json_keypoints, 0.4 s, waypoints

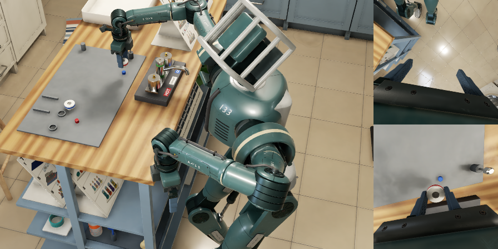R 345 -593 93, 1 -1 -100, -53 -85 1, 41. L 343 236 257, 0 0 -100, 0 100 0, 110. Base. Camera 529 1164 1485, -18 -68 -71, -97 25 0
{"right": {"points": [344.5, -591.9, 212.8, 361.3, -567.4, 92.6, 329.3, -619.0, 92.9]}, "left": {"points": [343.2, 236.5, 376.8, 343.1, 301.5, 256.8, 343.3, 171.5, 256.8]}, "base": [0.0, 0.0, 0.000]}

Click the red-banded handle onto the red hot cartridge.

{"right": {"points": [277.4, -503.6, 251.1, 291.1, -482.2, 131.1, 264.2, -525.5, 131.1]}, "left": {"points": [343.1, 236.6, 376.9, 343.1, 301.5, 256.8, 343.3, 171.5, 256.9]}, "base": [0.1, 0.0, 0.000]}
